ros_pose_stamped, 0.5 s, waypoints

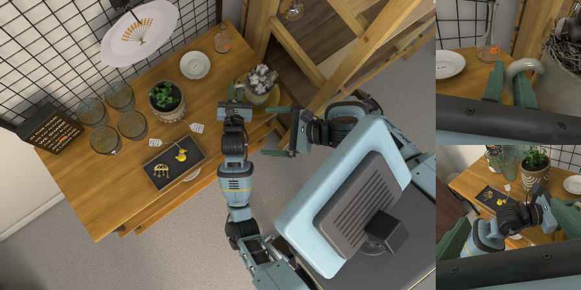R 445 19 292, 61 64 -47, 72 -69 0, 110. L 653 -31 108, 78 -61 -15, -62 -78 -3, 14. Camera 325 281 1399, 15 -11 -98, -59 -81 0
right_pose: {position: {x: 0.4450, y: 0.0188, z: 0.2917}, orientation: {x: -0.789, y: -0.336, z: -0.473, w: 0.202}}
right_gripper: {position: 0.1097}
left_pose: {position: {x: 0.6528, y: -0.0312, z: 0.1081}, orientation: {x: 0.713, y: -0.259, z: 0.618, w: 0.206}}
left_gripper: {position: 0.0138}

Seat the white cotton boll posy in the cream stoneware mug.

right_pose: {position: {x: 0.4447, y: 0.0190, z: 0.2919}, orientation: {x: -0.789, y: -0.336, z: -0.473, w: 0.202}}
left_pose: {position: {x: 0.6515, y: -0.0323, z: 0.1071}, orientation: {x: 0.713, y: -0.257, z: 0.618, w: 0.209}}
left_gripper: {position: 0.0001}
